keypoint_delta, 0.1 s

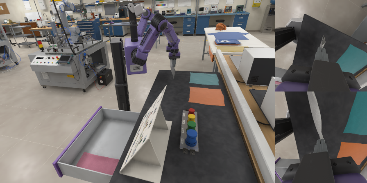R 290 541 1374, 0 100 0, 100 0 -5, 2. L 300 541 1574, 1 100 0, 100 -1 -5, 2. Base. Camera 1502, -4 50 87, 100 7 0

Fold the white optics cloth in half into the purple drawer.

R508490498504500496495500500 L487490500494500502503500498
